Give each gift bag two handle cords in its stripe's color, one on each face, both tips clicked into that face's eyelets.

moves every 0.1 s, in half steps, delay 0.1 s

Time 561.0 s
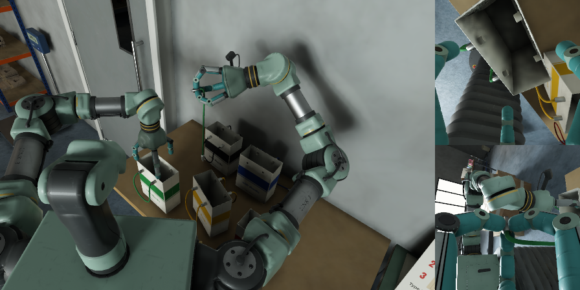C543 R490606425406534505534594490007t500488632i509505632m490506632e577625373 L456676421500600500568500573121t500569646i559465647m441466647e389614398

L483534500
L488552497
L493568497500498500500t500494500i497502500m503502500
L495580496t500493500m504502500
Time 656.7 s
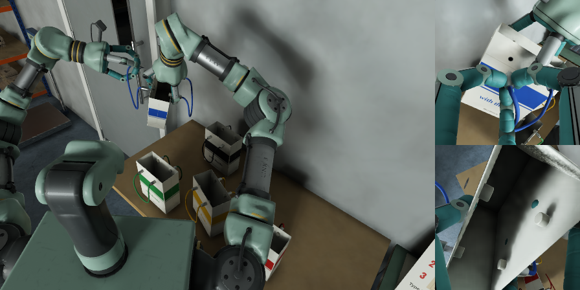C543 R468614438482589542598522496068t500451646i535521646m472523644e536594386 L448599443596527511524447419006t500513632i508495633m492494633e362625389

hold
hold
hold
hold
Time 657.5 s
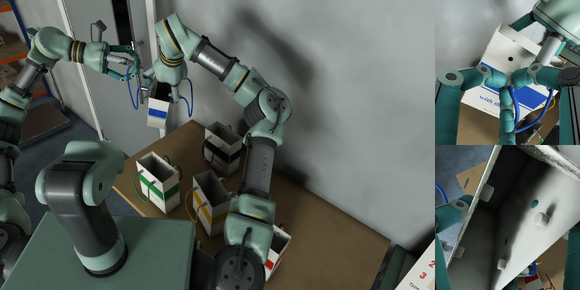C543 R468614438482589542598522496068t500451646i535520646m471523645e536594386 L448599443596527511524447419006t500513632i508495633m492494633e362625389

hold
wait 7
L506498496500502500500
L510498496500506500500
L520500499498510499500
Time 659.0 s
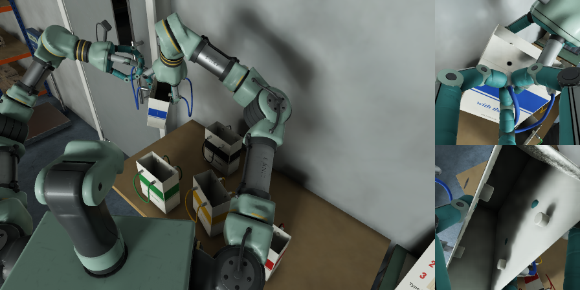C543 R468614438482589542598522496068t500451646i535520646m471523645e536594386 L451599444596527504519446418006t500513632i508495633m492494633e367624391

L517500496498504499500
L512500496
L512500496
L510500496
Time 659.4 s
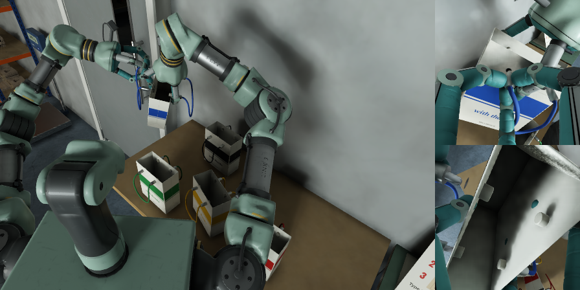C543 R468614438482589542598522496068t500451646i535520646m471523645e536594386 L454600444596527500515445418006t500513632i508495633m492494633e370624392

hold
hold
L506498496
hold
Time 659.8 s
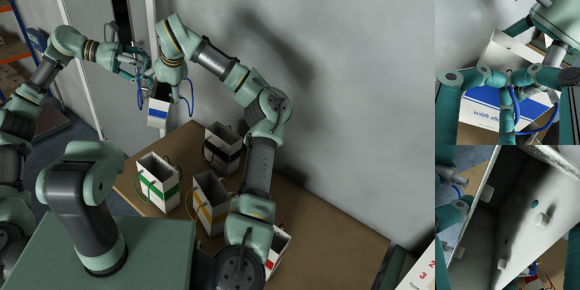C543 R468614438482589542598522496068t500452646i535521646m471523645e536594386 L455600444596527500515445418006t500513632i508494633m492494633e370624393

hold
R501496496501498498500 L506498496
R501496496501496498500 L510500496
R503496499501494496500 L515502495
R504496500501492496500 L521502496
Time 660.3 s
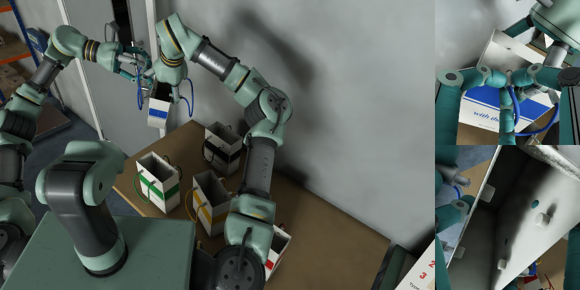C543 R469614438482589542598521497068t500452646i535521646m471523645e536594386 L456600444596527500515445418006t500513632i508495633m492494633e370624393

R504496501504490495500t499512498i496489499m503496499 L526504495
R504494501504488495500t499513498m504496499 L530504495
R502494501504486495500 L533506494
R501494498502486494500t499511499i496485498m505493499 L533506492
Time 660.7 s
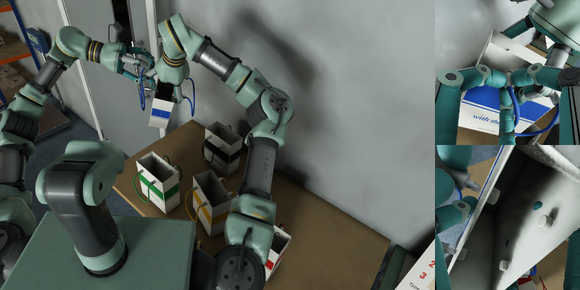C543 R470614439481588543598519503069t500454646i534524646m470525645e537594386 L458601444596527500516445418007t500513632i508494633m492494633e372624393

R499494497 L533506492
R495494496502492494500t499509499i496483498m507492499 L532506491
L525504493
L523504492
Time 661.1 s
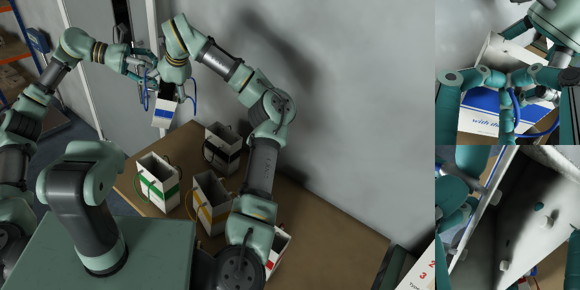C543 R471615440481588543598518507069t500455646i534526646m470526645e538594386 L461601444596527501516445418007t500513632i508494633m492493633e373625394

hold
Rt500508499i491489498m507488498
L518504492
hold
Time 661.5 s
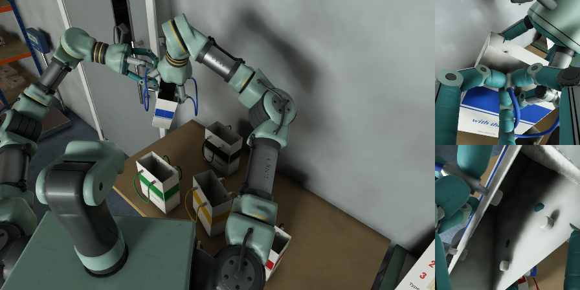C543 R471615440480588543598518507069t500455646i533527646m469526645e539595386 L462601444596527501516445418007t500513632i508494633m492493632e373625394

hold
Ri494486498
hold
hold
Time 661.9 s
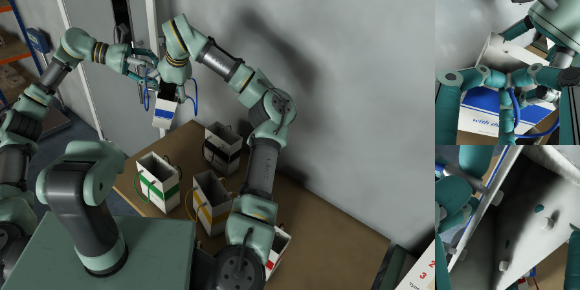C543 R471615440480588543598518507069t500455646i532528646m468526645e539595386 L462601444596527501516445418007t500513632i508494633m492493632e373625394

L519504490
L521504491
Ri493487498
L523504492
R489492496
L521504491
L516504491
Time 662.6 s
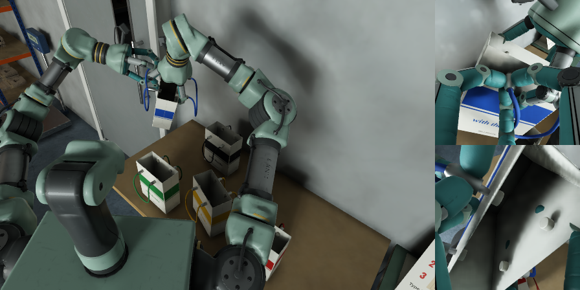C543 R471615440480588543598519507069t500456646i531528646m468526645e539595386 L462601444596527501516445418007t500513632i508494632m492493632e374625394

L510502491
R488492493499498497500 L499500491
R488492493499502497500 L489496491
R490494492498504499500 L481494493
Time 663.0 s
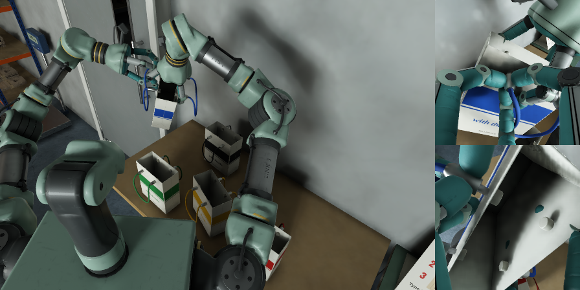C543 R470615439480588543598519507069t500455646i532528646m468526645e538595386 L461601444596527501516445418007t500513632i508494633m492493633e373625394

R492494493500504500500 L479492494500502500500
R498496495i492490498m507490498 L483494495
R501496496500502500500i492493498m505492498e491508507 L489494496
R503498497
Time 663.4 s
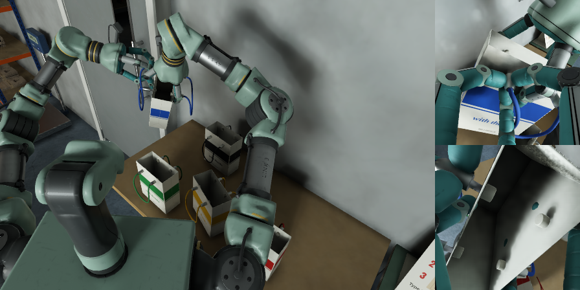C543 R469614439481588543598519505067t500452647i532522646m470522644e537594386 L458601444596527500515445418006t500513632i508494633m492493633e372624393

L497496497
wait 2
Ri493496499m504493499
hold
Lt500485489i481513480m520513480
Lt500497496i495504491m505505491
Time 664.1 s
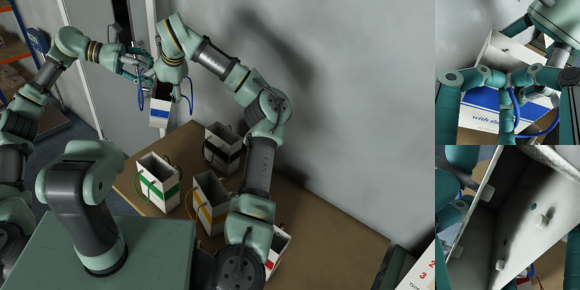C543 R469614439481588543598518504067t500451647i531522645m470521644e536594387 L457601444596527499515445418006t500513632i508494633m492493633e371624393

Lt500512501i513494498m487495498
Lt500518501i520490500m480491500
Ri494497499m504492499 Lt500520502i522488502m478489502
Lt500510501i512493502m488493502
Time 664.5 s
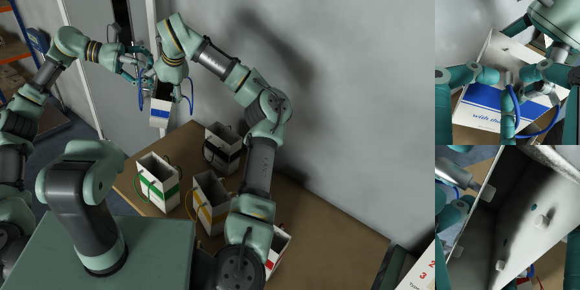C543 R469614439481588543598519504067t500452647i531523645m469521644e536594387 L457601444596527499515445418034t500527633i520488632m479488632e371624393

Lt500502500m496497501
hold
Lt500499499m501500500
Li499500500
L500496496
L498496495
R503496497 L487494495
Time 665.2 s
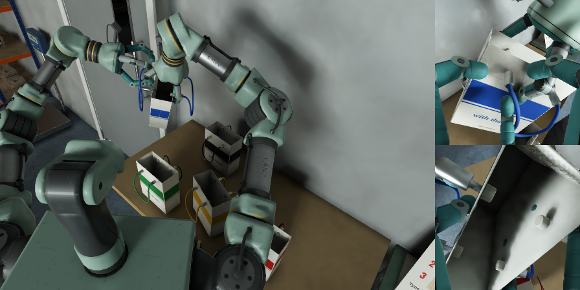C543 R469614439481588543598519504067t500452647i530524645m469521644e536595387 L457601444596527500515445418049t500532632i528483633m472483633e371624393

L472492495
R514498497 L452490491503500503500
R527502496500498500500 L437494485506500507500
R553504497497494497500 L432510475515500517500
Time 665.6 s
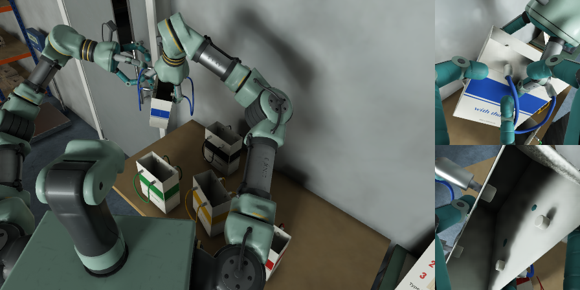C543 R469614439481588543598519504067t500452647i530524645m469521644e537595387 L453600444596527500515445418049t500532632i527484633m472483633e369623392

R580504500495488491500 L439532458527500528500
R609502503493480486500t500512498m503491499 L446556442540500544500
R630500503489470480500 L446578425552502558500
R644496502486462477500 L446592416557504568500
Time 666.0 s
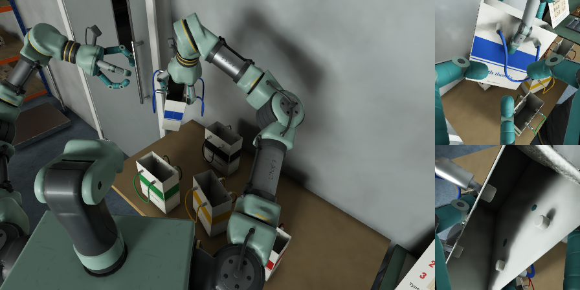C543 R481615439483590539598515510067t500452646i530524645m469521644e545595384 L441605438591540505522460411049t500532632i527484633m472484633e358622386

R648496501484456474500 L443600410559508573500
R649494504484454476500e541476467 L443600412557510577500t500500501i499501500m501501500
R651496505481454477500e529476471 L443602412554514580500t500495499i493505497m507505497
R650496507480454479500e516474476 L446598416549516578500t500497500i498502500m503502500
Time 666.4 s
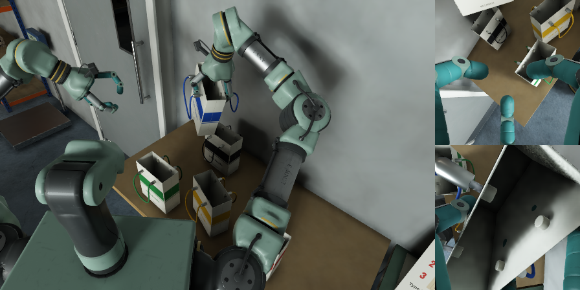C543 R506616440488595527595503533067t500452646i530524645m469521644e556591377 L430623425568570522527504404048t500532633i527484633m472484633e344619374

R650498507480452479500i496495500e501470481 L450592422544516574500t500496498i494504497m506503497
R649500504485452479500e500476485 L460574434534514561500t500490495i487508493m513507493
R646508502491452479500 L470554451525510545500t500499501i501499501m499500501
R631528501495456481500 L482530469513506527500
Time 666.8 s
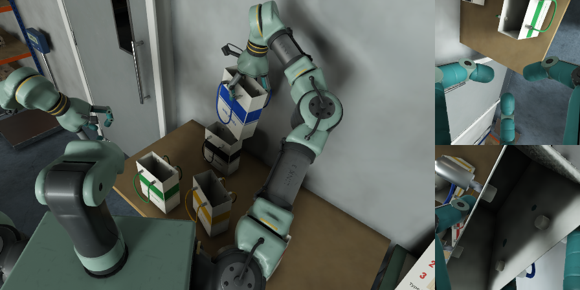C543 R532616441494599513582497557067t500452646i530524646m469521644e559586373 L420640412536584539509539408032t500526630i519489629m480488629e337615366

R611558502493464484500 L493514484506502513500
R582590501487474490500
R551620501482484497500 L501500498499500502500t500501500
R524638499482492501500 L501498498
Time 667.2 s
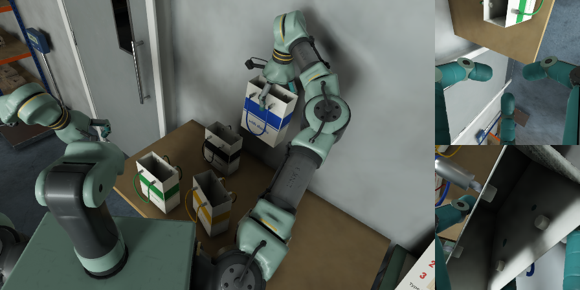C543 R553624442500600508566494575067t500452646i530524646m469521644e564589371 L418644408527586544502545411039t500527633i524486632m476487632e337614365

R507646499488496502500
R500646496
R498646495
R499646493e529596507
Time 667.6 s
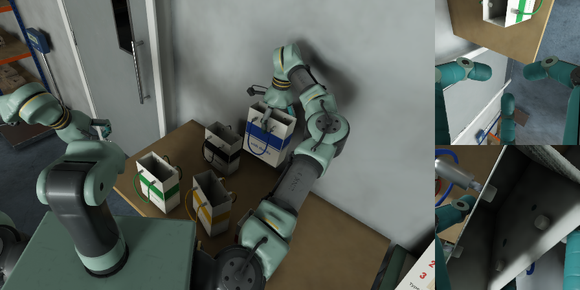C543 R556649442500600499563500577067t500452646i530524646m469521644e570602373 L418644409527586544502545411040t500528633i524486632m476487632e337614365

R500646494e522600509
R500642496e514594508
R499634497
R499616497
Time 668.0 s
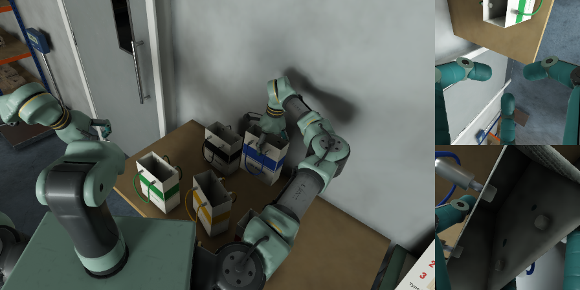C543 R556675441500600499563501577067t500452646i530524646m469521644e575618373 L418644408527586544502545411040t500528633i524486632m476487632e337614365

R500594496
R500568496
R500548496
R499534497t500506500i498497500m502496500
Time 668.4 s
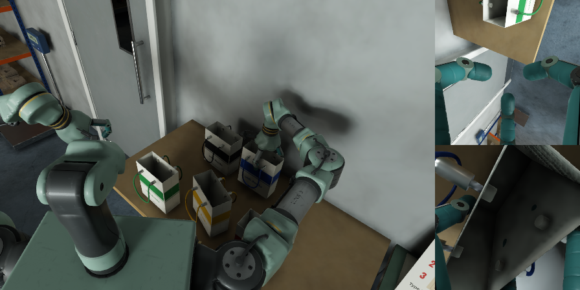C543 R556694441500600500563501577067t500452646i530524646m468521644e576629373 L418644409527586544502545411040t500528633i524486632m476487632e337614365

R499524497t500499500i499500500m501500500
R499514497t500499500i501501501m499501502
Rt500498500i502502501m497501502
R499500497t500497500i503502501m497501502
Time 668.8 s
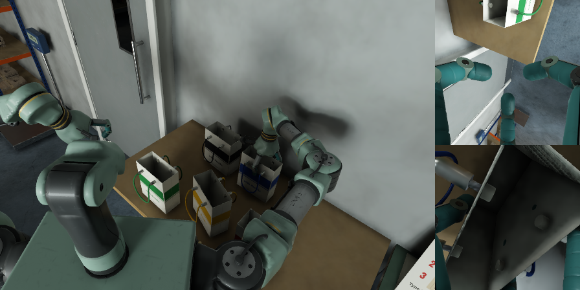C543 R556699441500600500563500577070t500450647i531524646m468522645e576632374 L418644409527586544502545411040t500528633i524486632m476487632e337614365

Rt500493500i510504500m490504501
Rt500484500i522508500m479509500
Rt500478499i528511499m471514498
Rt500485500i521508499m479510499
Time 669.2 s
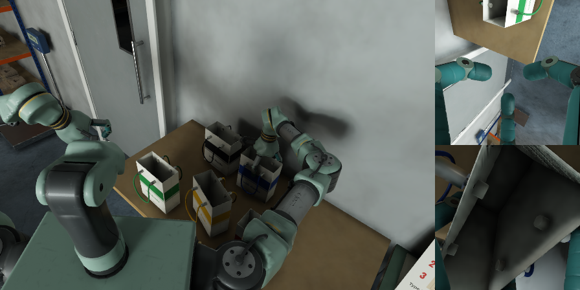C543 R556699441500600500563500577091t500441647i542529647m457527647e576632374 L418644408527586544502545411040t500528633i524486632m476487632e337614365

Rt500494500m490505499
hold
hold
Ri501500500
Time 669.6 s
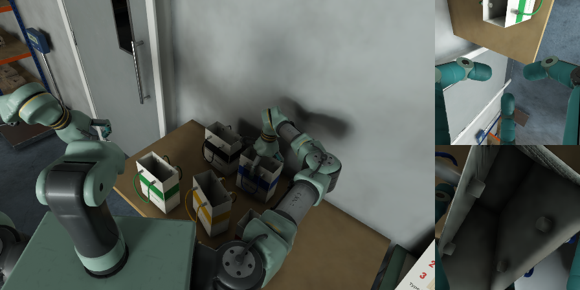C543 R556699442500600500563500577130t500427647i562536646m437537646e576632374 L418644409527586544502545411040t500528633i524486632m476487632e337614365

hold
hold
L499498497
R499496497 L496498499
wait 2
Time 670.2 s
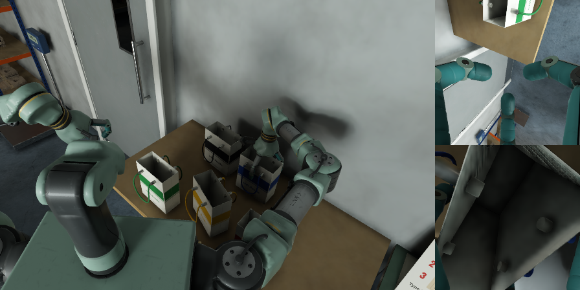C543 R556699442500600500563500577130t500427647i563537646m437537646e576632374 L418644409527586544502545411040t500528633i524486632m476487632e337614365

hold
R499482497
R499462497
R499426497
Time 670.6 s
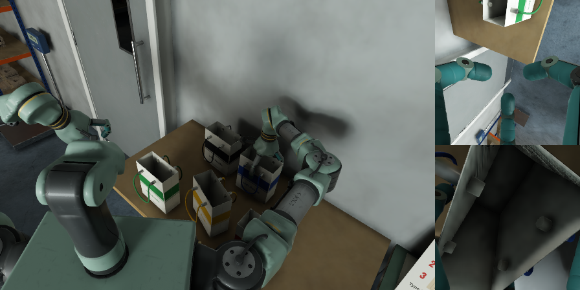C543 R556698442500600500563500577130t500427647i563537646m437537646e576632374 L417644409527586544502545411040t500528633i524486632m476487632e337614365

R499398497
R494378493502498501500 L499496497
R488374487504496501500
R473390470509488504500
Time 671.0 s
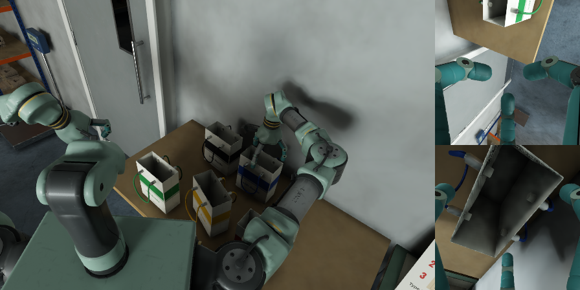C543 R555682441499600501563500578130t500427647i563537646m437537646e576623373 L417644409527586544502545411040t500528633i524486632m476487632e337614365

R457408452515480506500
R435424431524468510500
R420430416530462510500e554498442
R411432404535456510500
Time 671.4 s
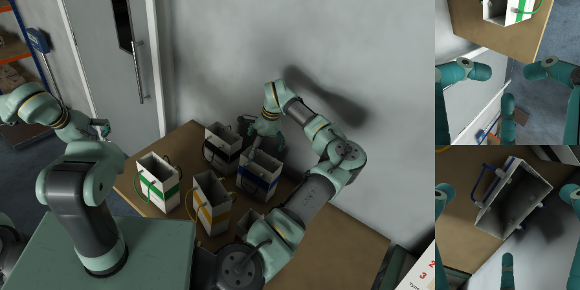C543 R547666434495599511552494585130t500427647i563537646m437537646e582615367 L417644409527586544502545411040t500528633i524486632m476487632e337614365

R408432401537456509500
R406430402538456507500
R405432404539458505500
R411436410538460502500
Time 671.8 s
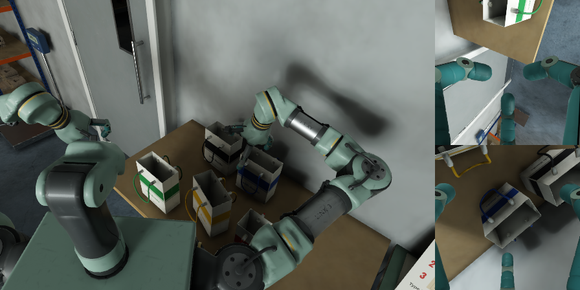C543 R531654418486594530529475592130t500427647i563537646m437537646e591615356 L417644409527586544502545411040t500528633i524486632m476487632e337614365

R424446422534466501500
R444458441525474502500
R464472462514484502500
R482486480506492500500
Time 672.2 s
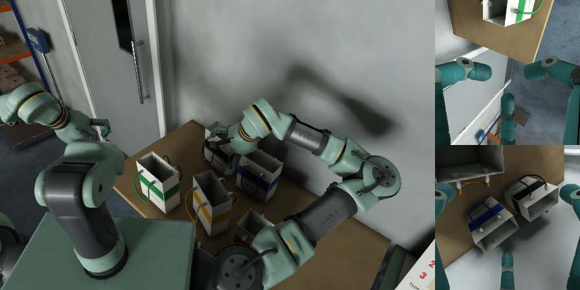C543 R518645406479587545512457589130t500427647i563537646m437537646e593613352 L417644409527586544502545411040t500528633i524486632m476487632e337614365

R493494491
hold
hold
hold
R496484505499502508500t500509500i492495500m508496500 L497500497497494497500t500505502i507496505m493495505
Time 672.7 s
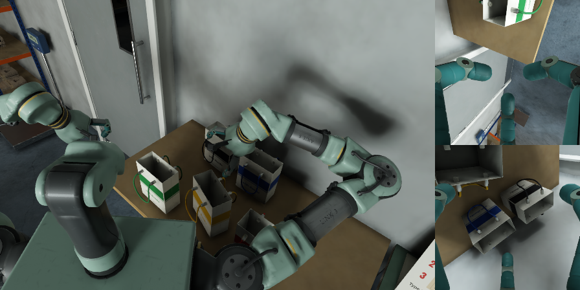C543 R517644404478586545510456589130t500427647i563537646m437537646e593612352 L417644409527586544502545411040t500528633i524486632m476487632e337614365

R493468517494504519500t500512500i489494500m511494500 L494502500494484493500t500510509i512493513m487492513
R487438538487510538500t500511500i489494500m511494500 L486506503486468488500t500522513i519490512m481489512
R482410555478514556500t500506500i489494500m511494500 L477510508479452483500t500525510i523487508m477487508
R475380574469518572500t500504500i489494500m511494500 L470516511472436478500t500528505i523487503m477487503
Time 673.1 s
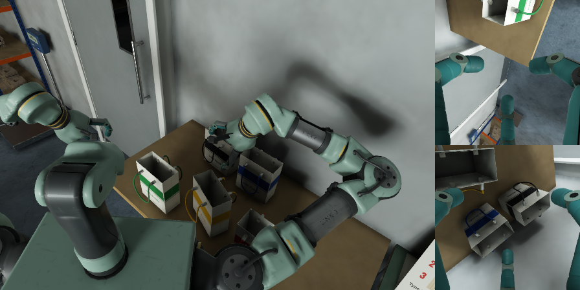C543 R516640407470585543516460590108t500438647i553531646m446531646e593613352 L416645409526586543510542410067t500540642i536479643m463479644e337615365

R470364585463520582500t500504500i489494500m511494500 L463520511469426475500
R467356592456518588500t500506499i490494498m510493498 L461520512467420474500t500512500
R467358592453518589500t500508500i490494494m510494494 L461520512467418474500
R465374592450514588500t500509500i490494491m510494491 L461520512469416475500
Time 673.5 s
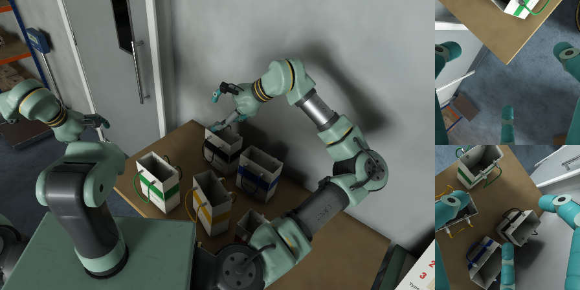C543 R510618421438572532538492592085t500443647i541524646m459524646e588613359 L410648411523590537551521417119t500567647i558467647m441466647e335617364

R468396586450510581500t500509500i489493488m512493488 L463520511470416477500i501499500
R470432574455506570500t500512495i491494492m510494492 L461520510471414480500
R477460558463504554500t500512491i497498495m503498495 L463520511471414482500
R485484537475502535500t500511489i497499499m502499499 L462520513473414482500
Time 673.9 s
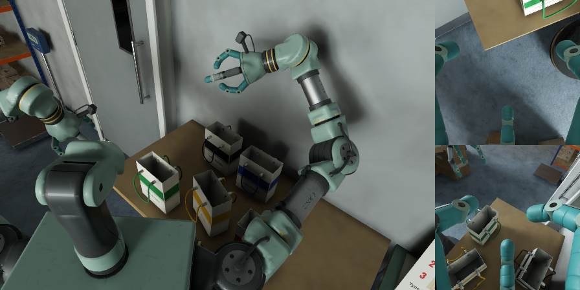C543 R504598436411542519536538585055t500455645i527516634m473515634e577615371 L404652414519593530587498451122t500569647i559466647m441466647e335620363

R493494519486500518500t500512491 L463520511474412483500
R497498503494500509500t500506500i496498499m504498499 L463518511476412486500
Rt500496504i499499500m501499500 L463520511477412488500
Rt500498500 L462520513476412490500
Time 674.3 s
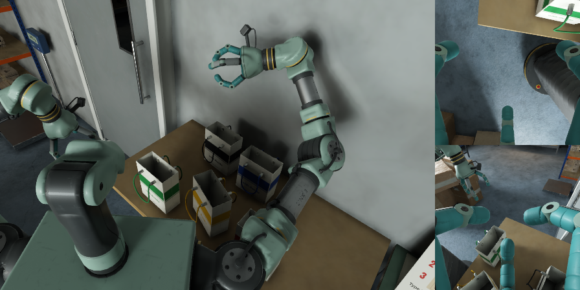C543 R502596441406529515529553579042t500470635i524514633m475514633e573618375 L397656416515596523599484503122t500569647i560465647m441466647e334623363

Rt500502495 L462522513478410491500
R501498498t500505495 L462520513478410491500
Rt500500499m501500500 L462520513481410494500
Rt500501499i496498498m504498498 L462520513480410496500
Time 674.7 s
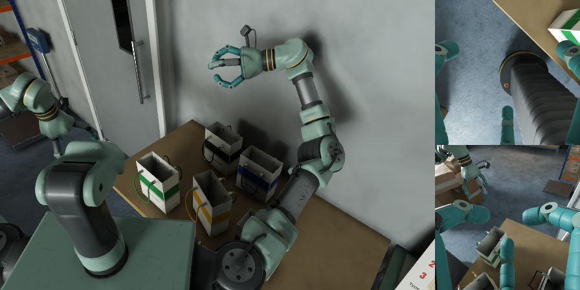C543 R502596441406529516529554579041t500470633i524514633m476514633e573619375 L390660418510598516582483555122t500569647i560465647m441466647e335625364

Rt500502499i501500500m500501500 L463522511481410499500
Ri501501500m499501500 L463520511483408500500
Ri502501501 L463520511485410500500
L465518512486412503500
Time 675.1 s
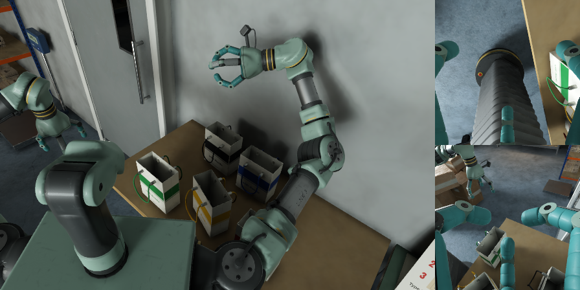C543 R502596441406529515529554579039t500471632i523513632m477514632e573619375 L383664421505600508541490591122t500569647i560465647m441466647e335626365

L468518511488418504500
L473514508490430504500
L478510506492446503500
L486506503497468503500
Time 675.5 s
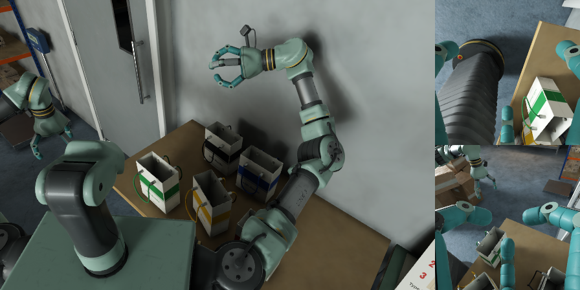C543 R502596441406529516529554579040t500472632i524514633m476514632e573619375 L377668423501600502492498600122t500569647i560465647m441466647e336628367

L494502500499484502500
hold
hold
L501496498500500500500
